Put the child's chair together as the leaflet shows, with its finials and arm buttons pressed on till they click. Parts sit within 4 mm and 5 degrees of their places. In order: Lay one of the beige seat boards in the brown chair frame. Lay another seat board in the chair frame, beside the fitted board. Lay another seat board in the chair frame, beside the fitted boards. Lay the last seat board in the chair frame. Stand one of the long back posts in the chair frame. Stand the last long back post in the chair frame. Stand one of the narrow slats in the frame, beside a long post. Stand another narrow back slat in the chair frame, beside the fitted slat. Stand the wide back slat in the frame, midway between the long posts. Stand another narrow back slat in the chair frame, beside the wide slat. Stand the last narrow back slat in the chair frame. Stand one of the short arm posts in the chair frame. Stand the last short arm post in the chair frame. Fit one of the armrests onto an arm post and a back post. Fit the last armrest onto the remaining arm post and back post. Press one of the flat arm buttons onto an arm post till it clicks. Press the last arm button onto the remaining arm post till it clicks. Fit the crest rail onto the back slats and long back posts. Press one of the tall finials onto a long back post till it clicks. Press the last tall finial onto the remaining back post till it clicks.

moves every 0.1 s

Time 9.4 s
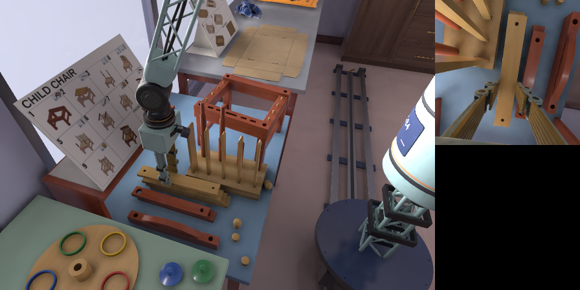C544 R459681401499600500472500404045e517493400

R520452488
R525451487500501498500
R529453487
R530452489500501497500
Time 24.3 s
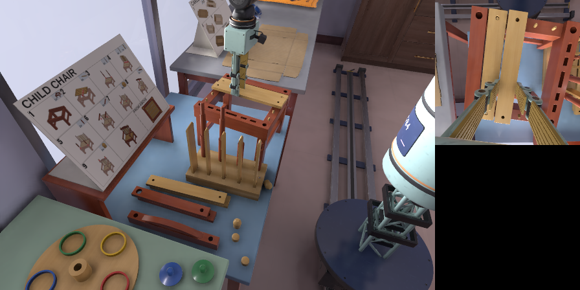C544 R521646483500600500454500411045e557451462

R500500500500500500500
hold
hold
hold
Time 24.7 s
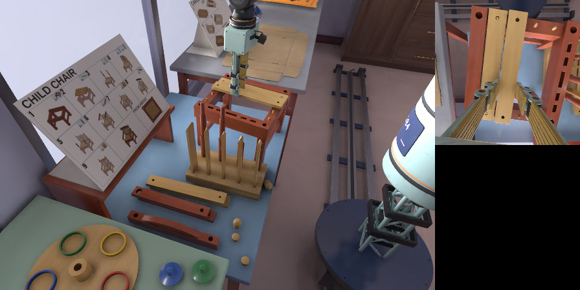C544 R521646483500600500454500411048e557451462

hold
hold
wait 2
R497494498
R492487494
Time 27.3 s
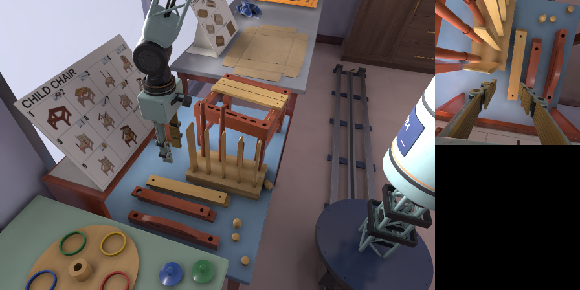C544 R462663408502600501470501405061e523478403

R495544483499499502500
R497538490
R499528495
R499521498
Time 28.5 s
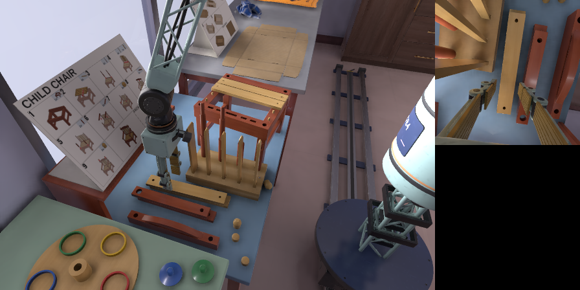C544 R460688402500600500471500404061e515499400

R500503500500499500493
R500506499500499500490
R500510499
R501512500
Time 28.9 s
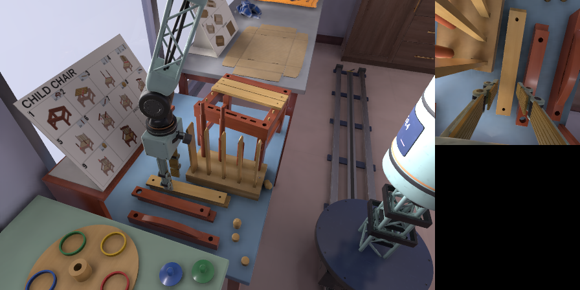C544 R460690401500600500472500404051e515501400

R501513500
R500512500
R499507500
hold
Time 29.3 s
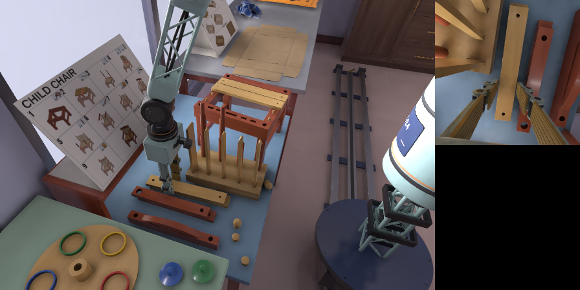C544 R460695401500600500472500404051e513505400

hold
R500500500500500500483
hold
hold
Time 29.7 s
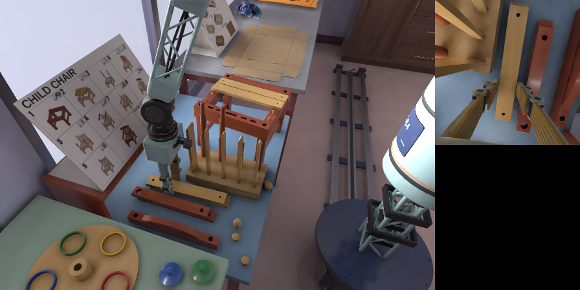C544 R460695402500600500472500404049e513505400

hold
hold
hold
hold
hold
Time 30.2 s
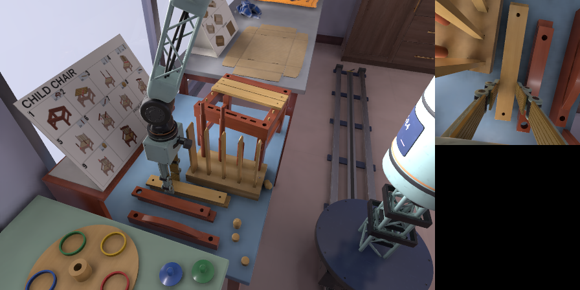C544 R460695402500600500472500404045e513505400

R501491500
R501481500
R502467499
R503457498
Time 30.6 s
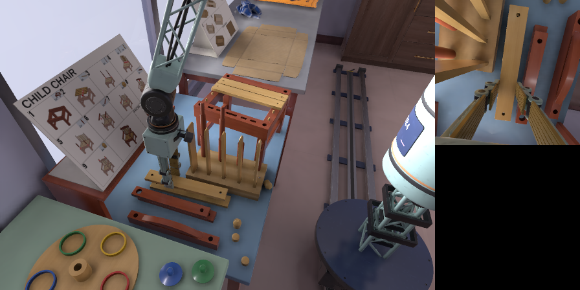C544 R460687401499600500472500404045e516498400

R506449496
R509447494500501498500
R513447493
R516448493500501498500
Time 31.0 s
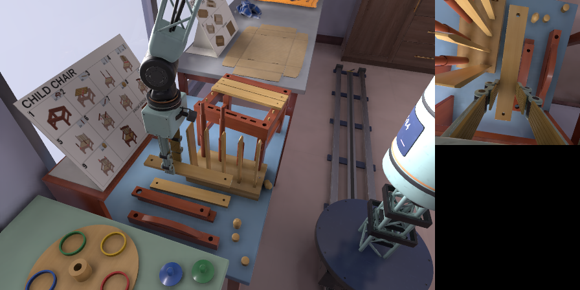C544 R465662399498600500471500404045e523478398

R520449493499501498500
R523450494499502498500
R525452497
R528453501500502497500
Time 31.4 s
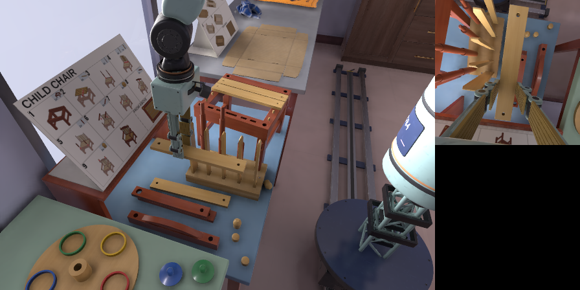C544 R475641397497600500469499405045e535457396

R530455509500503497500
R530457517500503497500
R527463528499503497500
R524469537500503497500
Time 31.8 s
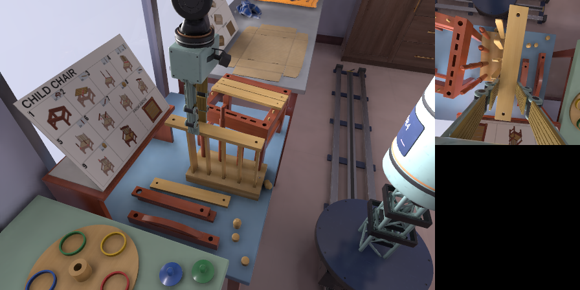C544 R486626403498600500465499406045e548440401

R521476545500503497500
R518481549500503498500
R515488552500503498500
R514494553501502498500
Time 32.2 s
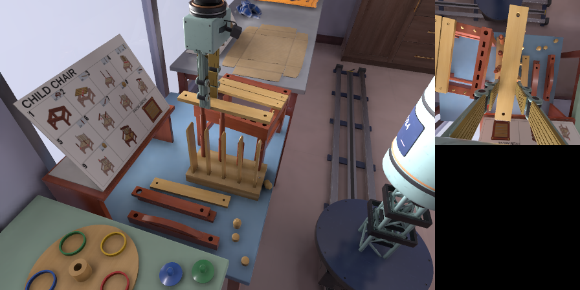C544 R495617426499600498461498408045e556433414

R513499554501502499500
R513503554502503499500
R514508553
R515513551502502499500
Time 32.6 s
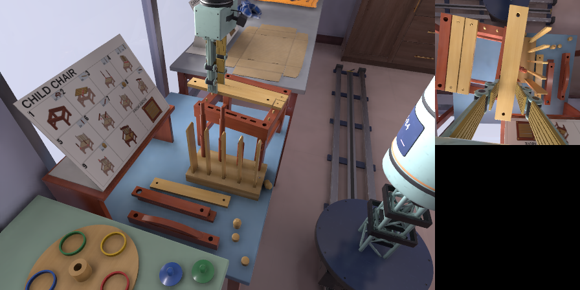C544 R500619449500600499458499409045e559434429

R517519550501503500500
R518525547501503500500
R519530540
R519532533502501499500
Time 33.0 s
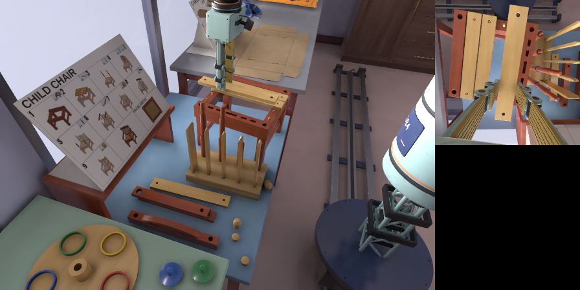C544 R507629466500600498455498410045e558440445

R517530524502502500500
R513526516
R509521509
R505516504501500499500
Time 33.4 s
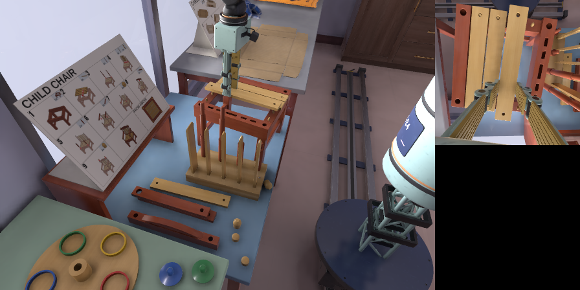C544 R513641474499600499454499411045e556447453

R502508501
hold
hold
R500504500
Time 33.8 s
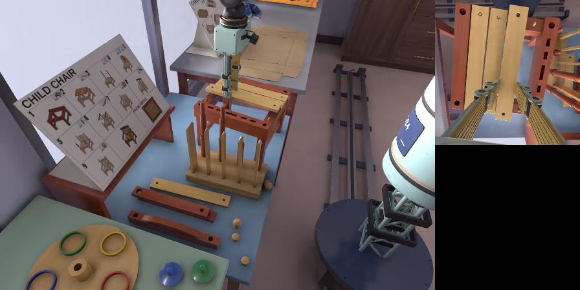C544 R513642474500600500454500411045e554449453

R500508500
R500510500
R500509500
R500505500
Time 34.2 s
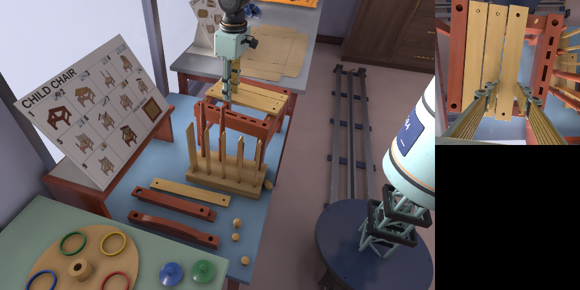C544 R513646474500600500454500411045e552452454

hold
hold
hold
R500500500500500500513
hold
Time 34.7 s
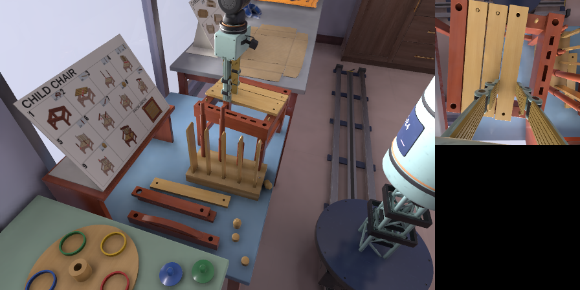C544 R513646474500600500454500411045e552452454

hold
hold
hold
hold
R499492500
